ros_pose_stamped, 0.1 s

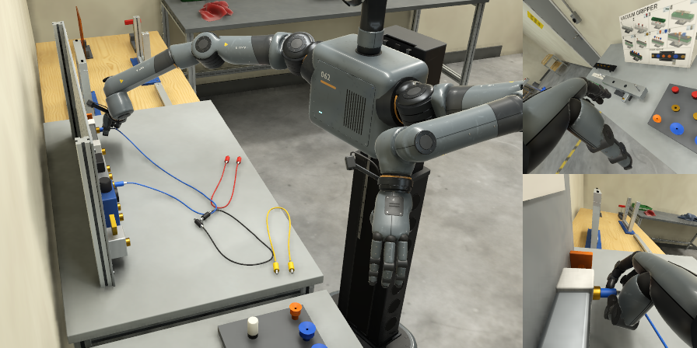R 475 -785 54, 30 -35 -89, -66 -75 7, 0, tips 14 35 107, 25 56 109, 6 45 63, -14 43 56. L 440 435 304, 0 0 -100, -71 -71 0, 96, tips 17 13 122, 29 -106 123, 6 -107 125, -18 -107 121. Base. Camera 1176 1001 1075, -52 -66 -54, -79 61 2
right_pose: {position: {x: 0.4749, y: -0.7848, z: 0.0543}, orientation: {x: 0.913, y: -0.335, z: 0.205, w: 0.115}}
right_gripper: {position: 0.0000}
right_thumb: {thumb_x: 0.0137, thumb_y: 0.0345, thumb_z: 0.1065}
right_index: {index_x: 0.0247, index_y: 0.0559, index_z: 0.1092}
right_middle: {middle_x: 0.0056, middle_y: 0.0450, middle_z: 0.0628}
right_ring: {ring_x: -0.0136, ring_y: 0.0431, ring_z: 0.0563}
left_pose: {position: {x: 0.4399, y: 0.4351, z: 0.3037}, orientation: {x: 0.924, y: -0.383, z: -0.002, w: 0.000}}
left_gripper: {position: 0.0960}
left_thumb: {thumb_x: 0.0169, thumb_y: 0.0126, thumb_z: 0.1220}
left_index: {index_x: 0.0291, index_y: -0.1060, index_z: 0.1235}
left_middle: {middle_x: 0.0056, middle_y: -0.1069, middle_z: 0.1246}
left_ring: {ring_x: -0.0180, ring_y: -0.1070, ring_z: 0.1210}
base: {forward: 0.0000, left: 0.0000, turn_left: 0.000}

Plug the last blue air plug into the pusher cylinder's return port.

right_pose: {position: {x: 0.4741, y: -0.7843, z: 0.0531}, orientation: {x: 0.913, y: -0.333, z: 0.204, w: 0.113}}
right_thumb: {thumb_x: 0.0214, thumb_y: 0.0530, thumb_z: 0.0965}
right_index: {index_x: 0.0237, index_y: 0.0367, index_z: 0.0959}
right_middle: {middle_x: 0.0056, middle_y: 0.0451, middle_z: 0.0631}
right_ring: {ring_x: -0.0134, ring_y: 0.0426, ring_z: 0.0567}
left_pose: {position: {x: 0.4409, y: 0.4345, z: 0.3026}, orientation: {x: 0.924, y: -0.383, z: -0.002, w: 0.001}}
base: {forward: 0.0000, left: 0.0000, turn_left: 0.001}
